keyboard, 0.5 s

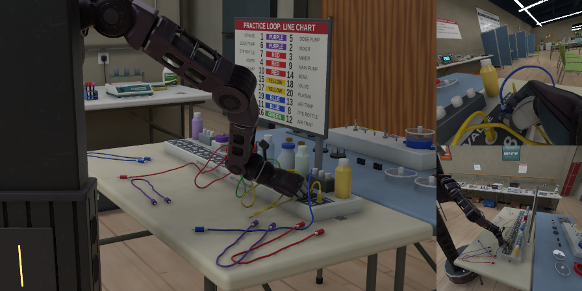R 233 474 1502, 63 64 45, 65 -11 -76, 0, tips 16 29 104, 14 47 105, 6 38 53, -9 36 47, -18 35 43. Base. Camera 526, 0 22 97, 100 0 0

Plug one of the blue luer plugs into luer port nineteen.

> r5 w1 x1 thumb -3 -23 12 index -5 25 14 middle 0 -1 4 ring 0 -2 3 little -1 0 2
